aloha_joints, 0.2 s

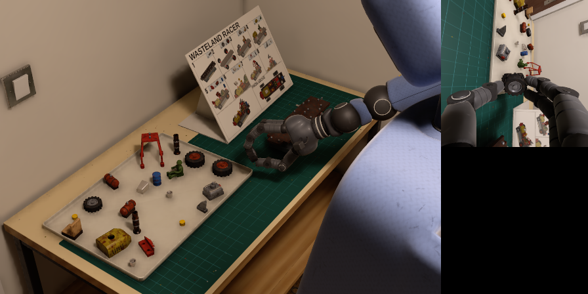R joints 83 74 -118 120 0 -9 89, 733 -286 110, 64 58 -51, 54 14 83, 39, tips 0 -32 176, 15 30 178, -15 30 178. Torso joints 789. Base. Camera -299 648 1151, 63 -50 -59, -62 -78 -1
[1.449, 1.292, -2.052, 2.094, 0.005, -0.156, 1.546, 0.26, 0.000, -0.032, 0.176, 0.015, 0.030, 0.178, -0.015, 0.030, 0.178, 0.789, 0.000, 0.000, 0.000]

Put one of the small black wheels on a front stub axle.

[1.333, 1.337, -2.050, 2.092, 0.237, -0.165, 1.636, 0.16, 0.000, -0.012, 0.170, 0.015, 0.013, 0.173, -0.015, 0.013, 0.173, 0.789, 0.000, 0.000, 0.000]
